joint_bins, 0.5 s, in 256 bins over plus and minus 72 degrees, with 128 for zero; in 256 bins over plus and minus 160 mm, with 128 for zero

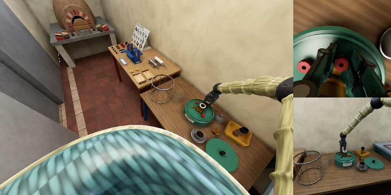R joints 100 -1 21 64 -33 -41 42, 888 -38 814, 0 0 -100, -18 -98 0, 33. Torso joints 781. Base. Camera 106 49 1622, 46 40 -79, 66 -75 0

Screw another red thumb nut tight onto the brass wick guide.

124 137 146 130 100 122 33 75 127 128 128 128
